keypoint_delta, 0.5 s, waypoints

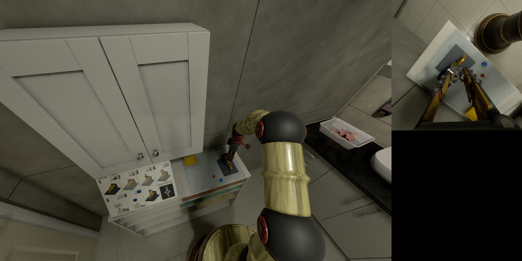R 255 804 543, -1 100 -1, -47 -1 -88, 37. Camera 962, 0 70 71, 100 0 0

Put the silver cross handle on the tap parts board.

R500484500496501491505501509
